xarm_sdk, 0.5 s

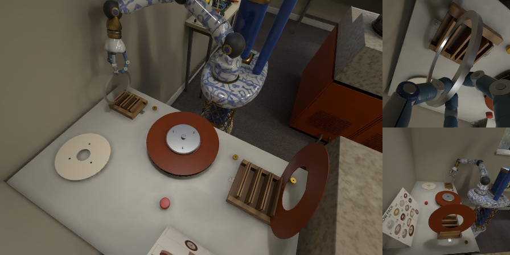R 383 -463 206, 34 7 -94, -2 100 7, 18, tips 0 0 143, 17 18 148, -17 19 148. Base. Camera 887 161 810, -53 -20 -82, -46 88 8
arm.set_servo_cartesian([382.8, -462.6, 205.5, 175.7, 20.1, 179.7])
arm.set_gripper_position(105)
arm.move_thumb(0.0, -0.2, 142.8)
arm.move_index(17.1, 18.4, 147.6)
arm.move_middle(-16.7, 18.6, 147.8)
base.move(0.0, 0.0, 0.0)

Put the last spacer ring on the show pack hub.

arm.set_servo_cartesian([383.6, -462.3, 234.5, 175.8, 20.2, 179.6])
arm.set_gripper_position(118)
arm.move_thumb(0.0, 14.7, 132.1)
arm.move_index(16.9, 9.8, 146.6)
arm.move_middle(-16.6, 9.6, 146.8)
